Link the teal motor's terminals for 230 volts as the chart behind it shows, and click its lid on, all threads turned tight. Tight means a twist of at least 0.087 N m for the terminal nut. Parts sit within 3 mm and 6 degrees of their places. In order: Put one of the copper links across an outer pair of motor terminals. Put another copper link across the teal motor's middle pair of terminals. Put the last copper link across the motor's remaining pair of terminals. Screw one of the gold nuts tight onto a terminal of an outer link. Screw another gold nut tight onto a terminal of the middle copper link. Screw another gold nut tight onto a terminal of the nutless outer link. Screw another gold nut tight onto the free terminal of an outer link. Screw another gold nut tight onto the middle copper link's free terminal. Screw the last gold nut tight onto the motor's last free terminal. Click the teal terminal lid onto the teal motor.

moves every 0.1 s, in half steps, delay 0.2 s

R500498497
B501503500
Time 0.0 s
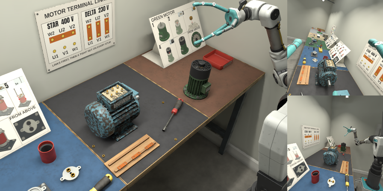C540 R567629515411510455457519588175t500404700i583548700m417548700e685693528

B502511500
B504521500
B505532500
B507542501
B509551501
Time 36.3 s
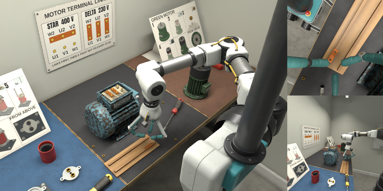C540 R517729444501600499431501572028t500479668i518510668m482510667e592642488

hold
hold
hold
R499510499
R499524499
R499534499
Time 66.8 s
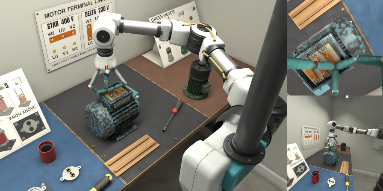C540 R472690475500600500413500549005t500492666i508505667m492505668e560626483

R500500497501646499500
R500500497501648501500
R501500496501648501500
R501500496501648501500
R500500494500648500500i493494495m510495494
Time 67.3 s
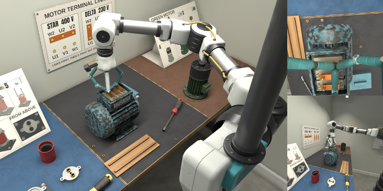C540 R472691475500600500504500600005t500492666i507505667m492504668e560624483

R500498494500646500500
R499498496500646500500e503494500
R499500496500646500500
R497500494501648501500
R497500494501648499500
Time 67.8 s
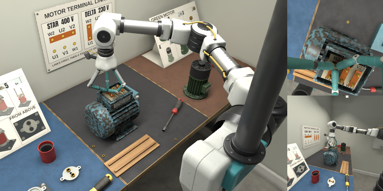C540 R472691475500600500595500531005t500492666i507505667m492505668e561623483

R497500494501648499500
R497500494500646500500
R496500496500646500500e499490499
R497500497500648500500
R497500497501648499500
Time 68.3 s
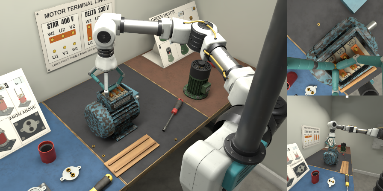C540 R472691474500600500578500437005t500492666i508505667m492505667e561622483

R497500497500648500500
R497500497500646500500
R497500497500646500500
R497500497500648500500
R497500497500640500500
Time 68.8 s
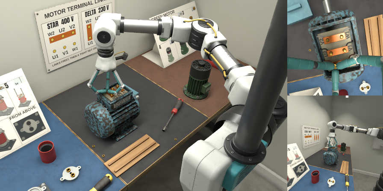C540 R472691474500600500478500402005t500492666i508505667m492505667e561621483

R499500499500598500500
R499498499500550500500
hold
R500498497500504500500
hold
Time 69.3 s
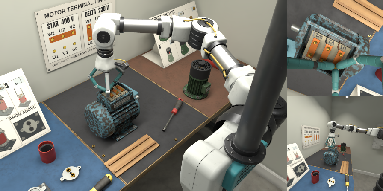C540 R472691474500600500423500436005t500492666i508505667m493505668e560620482

hold
R500498497500450500500t500504498i494495496m507496496
R500496497500402500500t500501500i498498499m502499499
R500496497500366500500t500499500i501500500m500501500
R500498497500358500500t500498500i502501500m498502500
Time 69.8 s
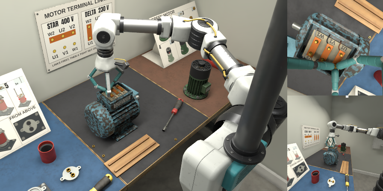C540 R472691474500600500441500419004t500492666i507505667m493504667e561620483

R500498497500356500500t500497500i502501500m497502500e501506501
R500498497500354500500t500497500i503501500m497502500
R500496497501354499500i502501500m498501500
R501496496501354499500i502501500m498501500
R500498497500354500500t500499501
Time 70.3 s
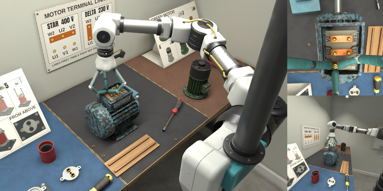C540 R472691474500600500543500410012t500488666i511506667m490507667e560622483

R500498497500354500500t500499501m499500500
R501498499500354500500t500499501
R501498499500354500500e507502501
R501498499500354500500
R500498497500354500500
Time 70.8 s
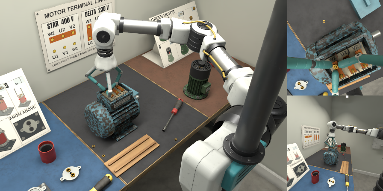C540 R472690475500600500600500498014t500487667i512507668m488507667e560623483

R500498497500356500500
R500498497500356500500
R500498497500354500500
R500498497500354500500
R497498497500354500500
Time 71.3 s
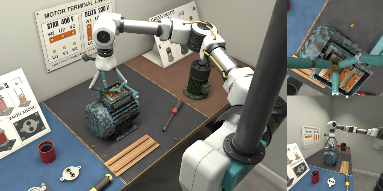C540 R472691475500600500548500588014t500487667i512507668m488507667e560624483

R497498497500354500500
R497498497500354500500
R500498497500354500500e497500500
R500498497500354500500
R500500497500362500500t500502500i498498500m502498500
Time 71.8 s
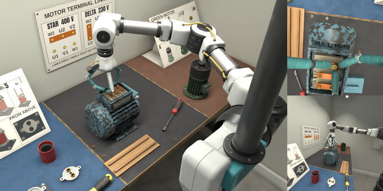C540 R472691475500600500443500582014t500487667i512507668m488507667e560625483

R499500496500398500500t500505500i496497500m504497500
R499498496500440500500i496497500m504498500
R499498496501474499500t500499500i495498500m504498500
Ri495498500m501500500
Rt500503499i498499499m502499499
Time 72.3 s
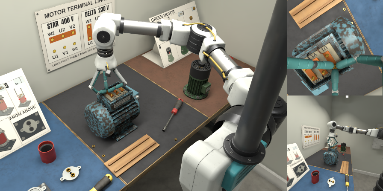C540 R472691475500600500404500528006t500490668i508504668m492505668e560625483

R501500499500500500500t500507497i497498497m505497496
hold
R501500499500508500500t500504498i496498497
R501500499500550500500t500504498i495497497m506495496
R501500499500596500500t500505498i494497497m507495496
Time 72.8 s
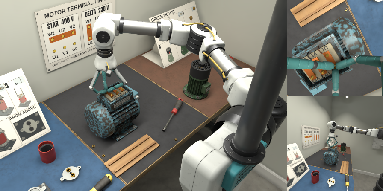C540 R472691474500600500404500527005t500491666i507504667m492506668e560625483

R501500499500630500500i493496496m507494495
R501500499500644500500t500506497m508494494
R501500499500646500500i492495495m509494494
R503500497500648500500e507494501
R501500496500648500500
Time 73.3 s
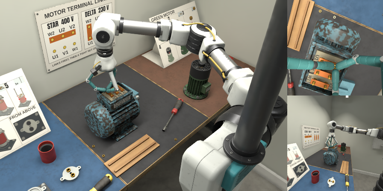C540 R472691475500600500460500592005t500491666i507504667m492506668e560625483

R501500496500648500500
R501500496501646501500
R500500494501646501500
R500500494501646499500
R500500494500648500500
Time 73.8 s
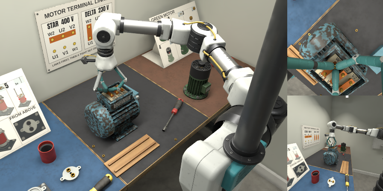C540 R472691475500600500565500576005t500492666i507504667m492506668e561624483

R499500493500648500500
R499500493500646500500e503494500
R497500494501646499500
R496500493501646499500
R496500493501648499500
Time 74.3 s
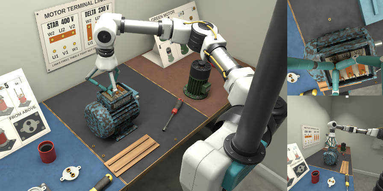C540 R473691475500600500597500476005t500492666i507504667m492506668e561623483

R494500494500648500500
R494500494500648500500
R496500496501646501500
R494500497500646500500
R494500497500646500500e499490499
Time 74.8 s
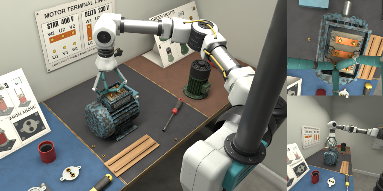C540 R472691474500600500522500402005t500492666i507504667m492506668e561622483

R496500499500648500500
R496500499501640499500
R496500499500598500500
R497500500500550500500
hold
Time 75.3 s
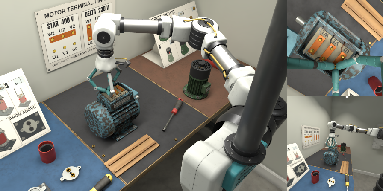C540 R472691474500600500425500433005t500492666i507504667m492506668e560620482

R497500500500504500500
hold
hold
R499498499500450500500t500504498i494496496m507495495
R499496499500402500500t500501500i498499499m502498499
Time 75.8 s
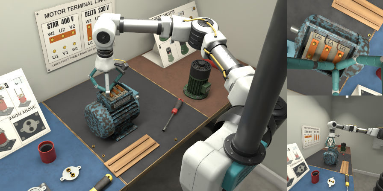C540 R472691474500600500423500437005t500492666i507504667m492506668e560620482

R499496499500366500500t500499500i501500500m500501500
R500496497500354500500t500498500m498502500
R500496497500354500500t500497500i502500500m497502501
R500496497500354500500t500497500i502500499m497502500
R500496497500354500500m498501500
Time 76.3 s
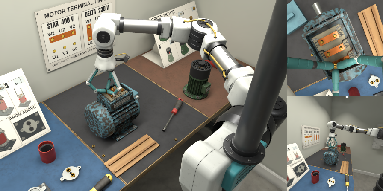C540 R472691474500600500512500401009t500489666i509505667m491507668e561621483

R500498497500354500500i502502500m498501500
R501498496500354500500t500499501i502501501m499500500e497502500
R500498497500354500500
R500496497500354500500t500499501
R501498499500354500500
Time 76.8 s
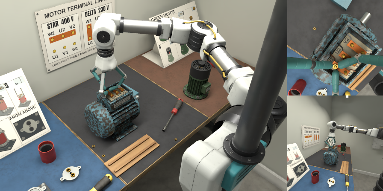C540 R472691474500600500589500455013t500487667i511507667m489507668e560622483

R501498499500354500500
R501498499500354500500
R500498497500354500500
R500498497500354500500
R497498497500354500500
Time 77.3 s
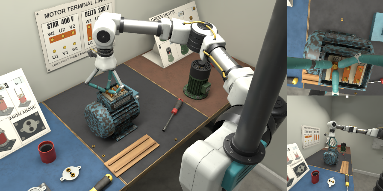C540 R472691475500600500580500559014t500487667i512506667m489507668e560624483

R497496497500354500500
R497496497500354500500e503498500
R500498497500356500500
R500498497500356500500
R500498497500354500500
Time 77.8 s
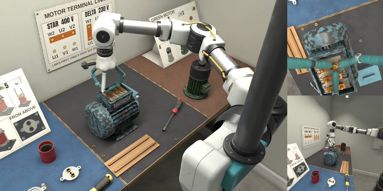C540 R472690475500600500484500599014t500487667i512506667m489507668e560624483

R499500496500354500500
R499502496500360500500t500502500i498499500m502498500
R499502496500398500500t500505500i496498500m504497500
R500500497500440500500i496498500m504497500
R500498497500474500500t500499500i496498500m504497500
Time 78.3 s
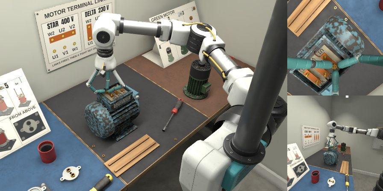C540 R472691474500600500406500533007t500490667i509505667m491505668e560626483

Ri496498500m500499500
Rt500503498i497498498m504498497
Rt500506498i496498497m505497497
Ri496498497
R500500497500508500500i495497497m506497496
R500500497500546500500t500504498i494496496m507496495
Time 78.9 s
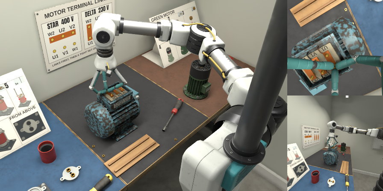C540 R472691474500600500404500526005t500491666i507504667m492505668e560626483

R501500499500590500500t500505498m508495495
R501500499500622500500t500506497i493495495
R501500499500634500500i492495495m509494494
R500500497500638500500e503492500
R501500496500638500500t500507496i491494494m511493493
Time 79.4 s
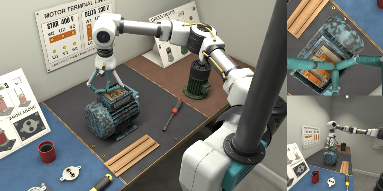C540 R472691475500600500429500571005t500491666i507505667m492505668e560626483

R501500496500638500500t500508496i490493494
R501500496500638500500t500509495i489493493m512493492
R501500496500638500500i489492492m513493491
R500500494500638500500
R500500494500636500500t500510495i489490492m515493491
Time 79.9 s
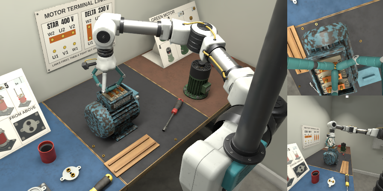C540 R472691475500600500525500597004t500492666i506506667m492504667e560624483

R500500494501636499500t500510494i488490491m516493490
R500500494501638499500t500511494i487489491m517492490
R499500493501638499500t500511493i487489490m517492489
R497500494501638501500t500512493i486488489m518492489
R497500494501638501500e500492500
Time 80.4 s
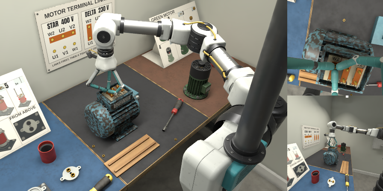C540 R472691475500600500596500529004t500492666i506506667m492504667e560624483

R497500494501638501500t500513492i485487488m519491488
R496500496500638500500i484488488m520490487
R496500496500636500500t500514491i483487487
R496498496500636500500i482486487m521490486
R496498496500636500500
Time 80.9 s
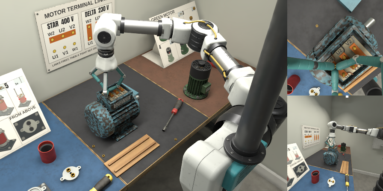C540 R472691474500600500574500432004t500492665i506505667m492504667e561622483

R496498496500630500500
R494498497500592500500
R496498499501548499500
hold
R496498499500504500500
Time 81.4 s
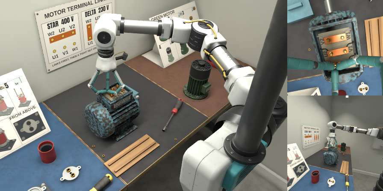C540 R472691474500600500494500400004t500492666i506505667m492504667e561622483

hold
R496498499500504500500
R496498499500522500500
R496498499501544501500
R496498499501562501500
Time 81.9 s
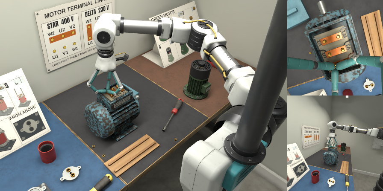C540 R472691474500600500489500401004t500492666i506505667m492504667e560622483

R496500499501568501500
R496498499500570500500t500515490m522491486e499492499
R496498499500566500500
R497498500501554499500
R499498499500538500500
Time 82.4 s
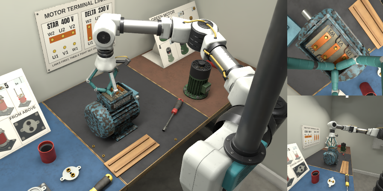C540 R472691474500600500446500416004t500492666i507505667m492504667e560621483

R499498499500526500500
R499498499500522500500
R499498499500522500500
R499498499500522500500
R499498499500520500500
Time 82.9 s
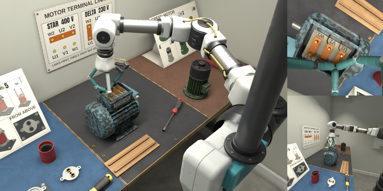C540 R472691474500600500425500434004t500492666i507505667m492504667e560620482

R499498499500520500500
R499498499500520500500
R499498499500522500500
R499498499500522500500
R499498499500522500500
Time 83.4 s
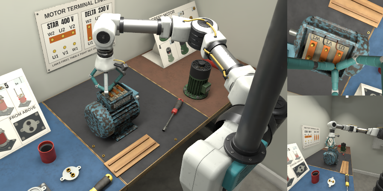C540 R472691474500600500417500445004t500492666i507505667m492504667e560620482

R499498499500520500500
R499498499500520500500
R499498499501520499500
R499500499501522499500
R499500499500522500500
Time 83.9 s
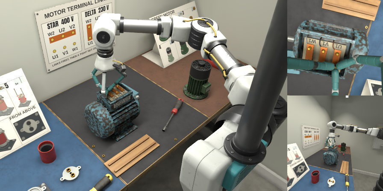C540 R472691474500600500409500459004t500492666i508504667m493505667e560620482

R500500497500522500500
R500500497500520500500
R500500497500520500500
R500500497500514500500
hold
